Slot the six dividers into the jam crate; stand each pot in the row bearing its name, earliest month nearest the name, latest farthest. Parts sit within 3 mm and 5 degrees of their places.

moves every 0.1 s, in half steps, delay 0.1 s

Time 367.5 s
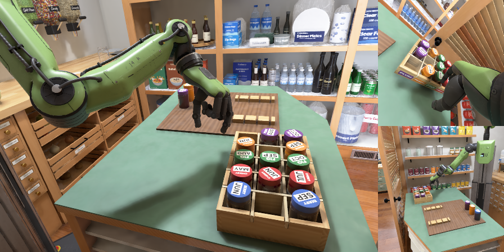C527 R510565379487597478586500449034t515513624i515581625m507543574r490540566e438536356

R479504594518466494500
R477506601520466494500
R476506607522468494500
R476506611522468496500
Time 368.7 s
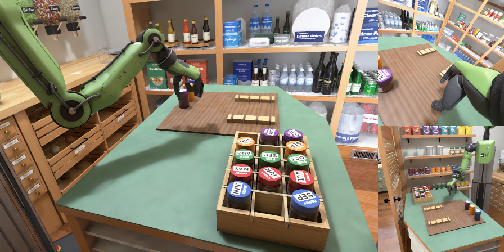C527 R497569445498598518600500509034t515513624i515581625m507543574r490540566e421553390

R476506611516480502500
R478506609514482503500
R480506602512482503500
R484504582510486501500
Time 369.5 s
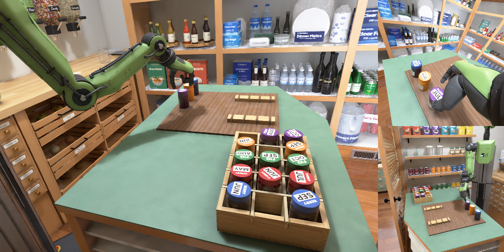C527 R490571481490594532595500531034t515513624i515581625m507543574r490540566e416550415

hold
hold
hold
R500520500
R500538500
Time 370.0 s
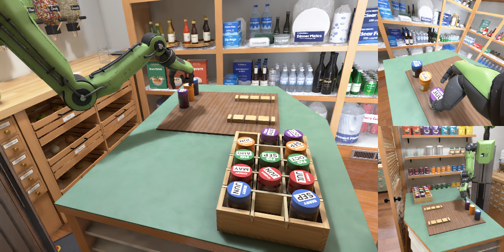C527 R490571481490594533595500531034t515513624i515581625m507543574r490540566e416550415

R498544500
R500536500
R500522500
R500508500
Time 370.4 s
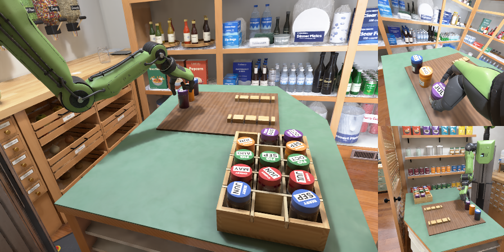C527 R490579481490594532595500530034t515513624i515581625m507543574r490540566e414551414

hold
hold
Rt500505500i500495500
hold
Ri500495500
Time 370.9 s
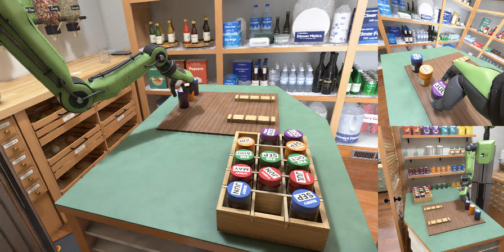C527 R490580481490594532595500530031t516515624i515579625m507543574r490540566e414551414

Rt500504500i500495500
Rt500504500i500495500
Ri500499500
Rt499500500i500499500
Rt500506499i501492499m500500499r500500499
Rt500512498i501485497m500500497r500500497
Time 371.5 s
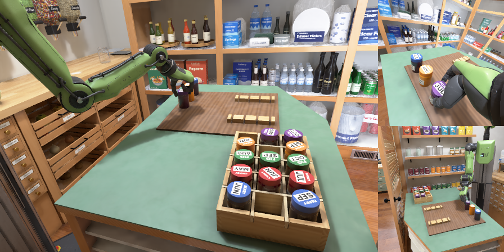C527 R490580481490594532595500530025t515519625i515575626m507543574r490540566e414551414

Rt501517497i502481496
R500494500t501517496i502483496m500500497r500500497
R500484498t501518496i502482496m500500497r500500497
R504466496502502500500m500500497
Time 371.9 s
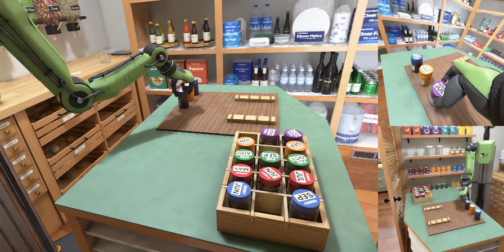C527 R490580481490594532595500530023t515520624i515573625m507543571r490540563e414551414

R507448487502504500500m500500497r500500497
R513434471500508500500m500500497r500500497
R524432452500516500500
R534438431500524500500m500500497r500501497
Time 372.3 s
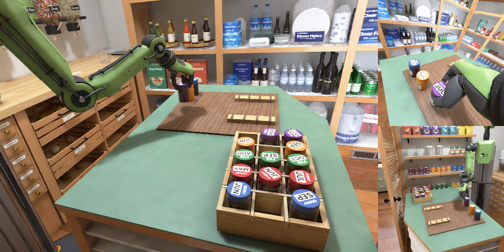C527 R491570478491594533596500527023t515521624i515573625m507543567r490540560e416551413

R542448414500532500500
R547460403500536500500
R547472399500538500500m500501498r500501499
R547482397498540500500
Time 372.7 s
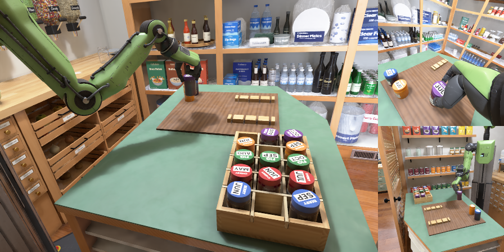C527 R499559461498594535600499506022t515521624i514573625m507543564r490541557e424550403

R547488397498540500500
R549494399500542500500m500501499r500501499
R547498401500542500500
R547498401500540500500
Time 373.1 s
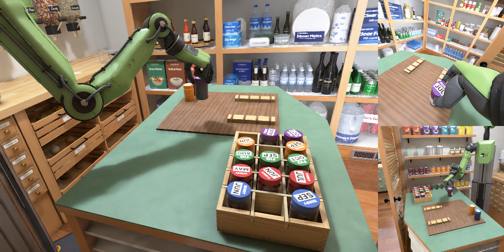C527 R509557440508594534597500477023t515521624i514573625m507545563r490542556e431548388

R545498401498540500500
R545498403498540500500
R545498405500540500500
R543498407500540500500
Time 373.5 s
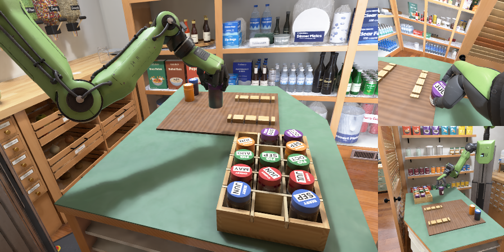C527 R519557420517594530587500450023t515521624i514573625m507545562r490543555e437544375

R543498407500540500500
R543498407500540500500
R542498410500540500500
R535496420498534500500
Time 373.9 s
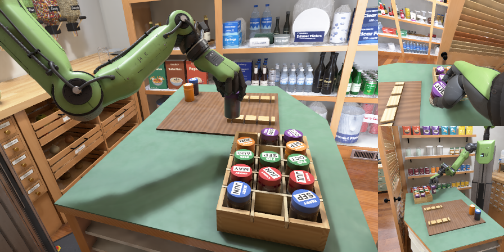C527 R529557401525594523568500427023t515521624i514573625m507545562r490543555e443538366

R526496439498526500500
R517496462500516500500
hold
hold
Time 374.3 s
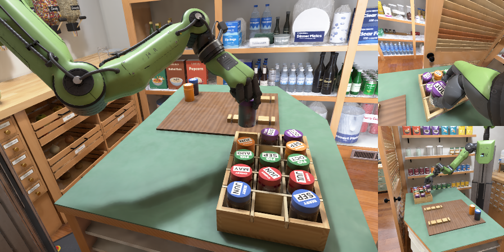C527 R535557388529594518553500415023t515521624i514573625m507545562r490543555e446533363

hold
hold
R500518500500494498500
R500538500498490498500
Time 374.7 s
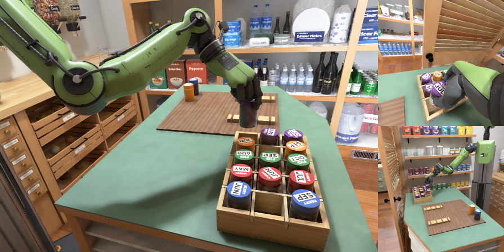C527 R535557388529594518552500415023t515521624i514573625m507545562r490543555e446533363

R498562500498484498500
R500574500498480498500
R498576500500482498500
R500566500500486500500
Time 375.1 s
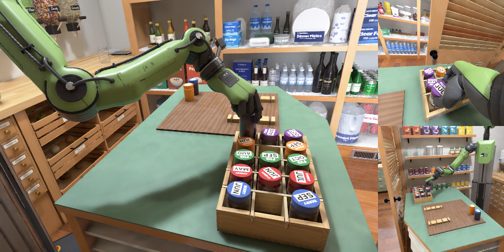C527 R535568388528594519561498421023t515521624i514573625m507545562r490543555e442536361

R500546500500490500500
R500528502500492500500
R498512502
hold
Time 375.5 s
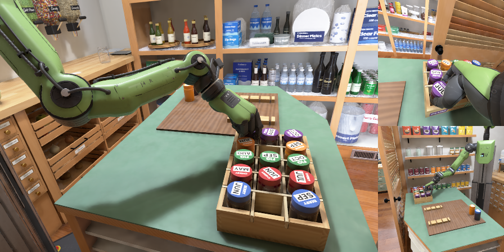C527 R535579388527594522567498426023t515521624i514573625m507545562r490543555e439538361

R498500500
hold
Rt501513497i502486497
Rt500504499i500495499
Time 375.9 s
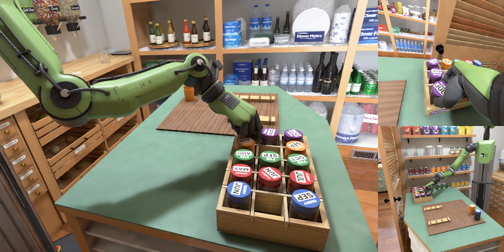C527 R535580388527594522568498427023t515521624i515573625m507545562r490543555e439538361

Rt500499500i500501500
Rt500498500i500502500
Rt500497500i500503500
Rt500496500i500504500
R500498500t500493500i501506500m500499505r500498505
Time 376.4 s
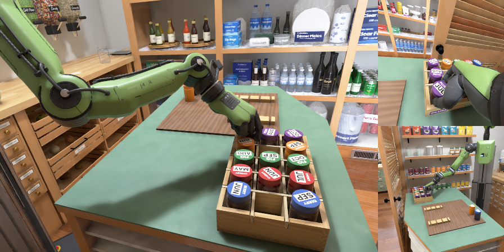C527 R535580388527594522568498426027t515519624i514576625m507545562r490543555e439538361

R500484500500504500500t500492500i501504500m500498507r500498507
R498468502500506500500m500498508r500498508
R495452513500506500500t500499500m500500507r500499506
R491444527500502500500
